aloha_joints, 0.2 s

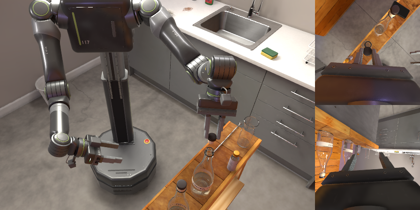R joints 50 -5 49 63 -87 -95, 616 91 112, -13 88 -46, -95 -25 -20, 70. L joints 59 40 71 -141 107 -4, 693 411 308, 41 -6 -91, -13 -99 1, 25. Torso joints 915. Camera 1189 223 937, -71 3 -71, 3 100 0
[1.024, 0.699, 1.240, -2.459, 1.876, -0.075, 0.23, 0.866, -0.093, 0.850, 1.102, -1.520, -1.651, 0.64, 0.915]

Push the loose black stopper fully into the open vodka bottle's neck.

[1.054, 0.669, 1.169, -2.501, 1.841, -0.104, 0.00, 0.866, -0.093, 0.851, 1.102, -1.521, -1.651, 0.64, 0.915]
